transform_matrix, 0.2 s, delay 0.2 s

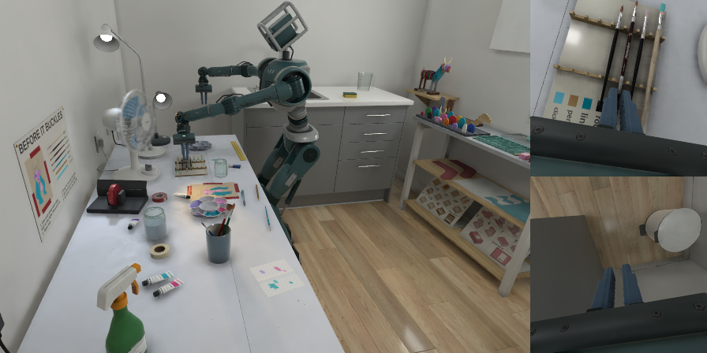R 420 -624 149, 1 -1 -100, 100 0 1, 12. L 567 110 31, -2 53 -85, 100 2 -1, 6. Base. Camera 558 1793 685, -22 -88 -42, -97 22 3
right matrix: 0.000 1.000 0.006 0.420 1.000 0.000 -0.008 -0.624 -0.008 0.006 -1.000 0.149; gripper: 0.012
left matrix: -0.012 1.000 -0.020 0.567 0.846 0.021 0.533 0.110 0.533 -0.010 -0.846 0.031; gripper: 0.006
base: 0.000 0.000 0.000

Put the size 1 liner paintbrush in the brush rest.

left matrix: -0.013 1.000 -0.020 0.567 0.847 0.021 0.531 0.109 0.531 -0.010 -0.847 0.035; gripper: 0.018
